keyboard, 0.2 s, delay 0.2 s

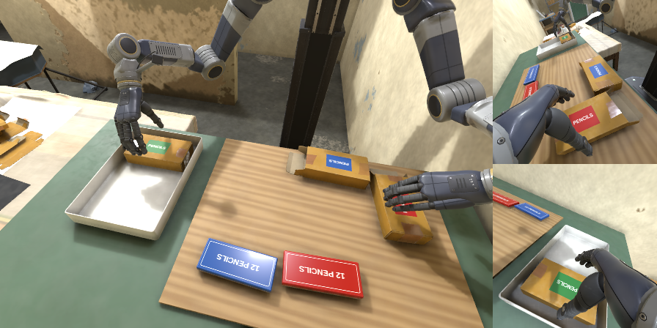R -257 463 525, 32 94 -9, -18 -3 -98, 96, tips 15 -12 123, 21 105 124, 4 106 126, -13 106 122, -28 105 102. L 403 454 327, 4 96 29, 99 0 -13, 96, tips 15 12 123, 21 -106 124, 4 -106 126, -13 -107 122, -28 -102 103. Base. Camera 547, 2 74 68, 100 -3 0

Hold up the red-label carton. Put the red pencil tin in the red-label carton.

R> d31 r7 s28 middle 0 -1 0
